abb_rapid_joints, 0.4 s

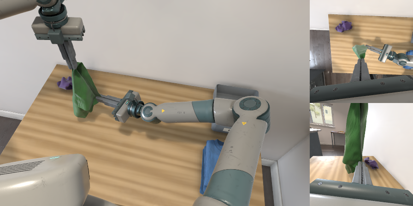R joints 86 19 -114 108 -37 -17 -61, 562 204 175, 22 94 -26, 97 -23 0, 2. L joints 115 46 -86 109 114 -104 81, 520 244 403, 0 0 -100, 25 -97 0, 2. Torso joints 714. Base. Camera 55 -149 961, 57 13 -81, 26 -97 2
T_ROB_R: MoveAbsJ [85.6,18.5,-114.3,107.8,-36.7,-17.0,-60.8], vmax, fine, tool0;
T_ROB_R: g_MoveTo 2.3;
T_ROB_L: MoveAbsJ [115.3,46.3,-86.4,109.1,114.2,-104.3,80.9], vmax, fine, tool0;
T_ROB_L: g_MoveTo 1.6;
Set_torso [714.2];
Set_base [0.0,0.0,0.0];

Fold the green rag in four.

T_ROB_R: MoveAbsJ [88.2,21.8,-113.1,107.6,-37.9,-6.8,-59.8], vmax, fine, tool0;
T_ROB_R: g_MoveTo 5.6;
T_ROB_L: MoveAbsJ [116.5,47.3,-88.8,109.3,113.9,-103.0,69.5], vmax, fine, tool0;
T_ROB_L: g_MoveTo 0.9;
Set_torso [712.7];
